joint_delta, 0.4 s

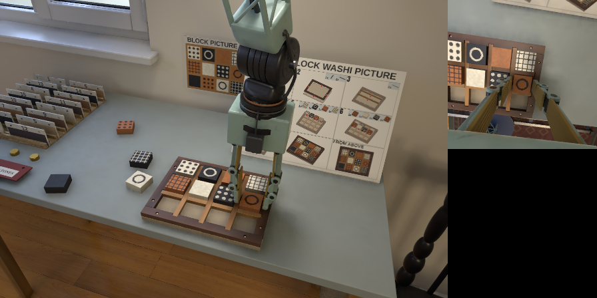R joints 18 47 105 0 28 -19, 755 -240 54, 0 0 -100, 0 -100 0, 58. Torso joints 143. Camera 193 -326 614, 77 22 -60, 30 -96 3

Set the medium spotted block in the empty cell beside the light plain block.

R498489499500512502495
